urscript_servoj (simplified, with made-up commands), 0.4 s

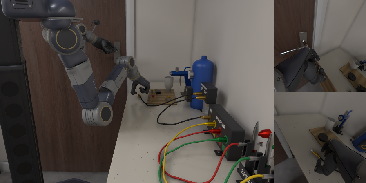R joints -2 21 -36 101 3 -79 42, 469 39 822, -2 30 -95, 100 7 0, 16, tips 17 25 106, 17 69 107, 6 43 74, -10 40 66, -21 40 59. L joints 19 27 19 139 23 -114 42, 412 291 1022, 52 -48 -71, -68 -73 0, 17, tips 17 -24 106, 17 -69 108, 7 -43 74, -10 -40 67, -21 -39 60. Torso joints 522. Base. Camera 9 -975 1179, 39 87 -29, 91 -40 0
right: servoj([-0.0263, 0.3703, -0.6251, 1.7700, 0.0536, -1.3824, 0.7387])
right: rq_move(211)
right: set_thumb([0.017, 0.025, 0.106])
right: set_index([0.017, 0.069, 0.107])
right: set_middle([0.006, 0.043, 0.074])
right: set_ring([-0.010, 0.040, 0.066])
right: set_little([-0.021, 0.040, 0.059])
left: servoj([0.3395, 0.4737, 0.3271, 2.4217, 0.4024, -1.9983, 0.7376])
left: rq_move(210)
left: set_thumb([0.017, -0.024, 0.106])
left: set_index([0.017, -0.069, 0.108])
left: set_middle([0.007, -0.043, 0.074])
left: set_ring([-0.010, -0.040, 0.067])
left: set_little([-0.021, -0.039, 0.060])
set_torso([0.522])
set_base([0.000, 0.000, 0.0000])

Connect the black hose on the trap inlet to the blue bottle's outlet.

right: servoj([-0.0745, 0.3803, -0.6553, 1.6821, -0.0206, -1.3431, 0.7783])
right: rq_move(210)
right: set_middle([0.006, 0.044, 0.074])
right: set_little([-0.022, 0.040, 0.059])
left: rq_move(209)
left: set_middle([0.007, -0.043, 0.075])
set_base([0.000, 0.000, 0.0001])
